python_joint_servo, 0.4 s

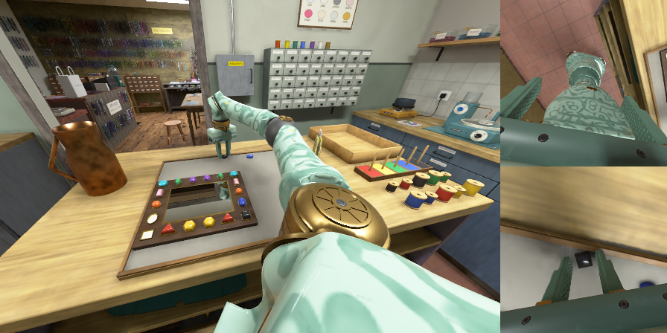R joints 101 72 -87 55 -135 121 -31, 445 -642 1091, 1 0 -100, -46 -89 0, 33. L joints 148 23 -92 87 -95 141 -162, 337 90 1392, 0 0 -100, 0 -100 0, 110. Torso joints 367. Base. Head -68 32. Camera 90 -83 1427, 33 -79 -52, -92 -38 0
right.servo_j([1.766, 1.255, -1.516, 0.959, -2.352, 2.105, -0.546])
right.gripper.move(0.033)
left.servo_j([2.586, 0.399, -1.600, 1.516, -1.661, 2.455, -2.830])
left.gripper.move(0.110)
torso.move(0.367)
base.move(0.000, 0.000, 0.000)
head.move(-1.179, 0.550)

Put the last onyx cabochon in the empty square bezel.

right.servo_j([1.771, 1.255, -1.518, 0.960, -2.355, 2.111, -0.549])
right.gripper.move(0.000)
head.move(-1.177, 0.550)
